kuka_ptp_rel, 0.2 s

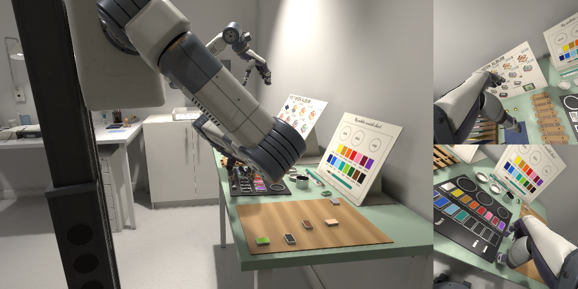R joints 41 23 -94 118 4 -105 108, 362 -34 53, 1 0 -100, 95 -30 1, 26, tips 15 19 124, 15 75 126, 6 44 74, -10 40 66, -21 39 60. L joints 57 49 -38 113 50 -94 42, 570 258 349, 0 0 -100, -100 0 0, 96, tips 15 12 123, 21 -106 124, 4 -106 125, -13 -107 122, -28 -104 102. Torso joints 780. Base. Camera 36 -726 398, 32 91 -28, 94 -34 -3

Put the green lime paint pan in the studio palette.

R: PTP_REL {A1 -0.34, A2 8.52, A3 -1.39, A4 5.94, A5 -1.61, A6 2.89, A7 0.28}
R: GRIP(25.7)
L: PTP_REL {A1 0.12, A2 -0.10, A3 -0.04, A4 -0.17, A5 0.01, A6 -0.04, A7 -0.08}
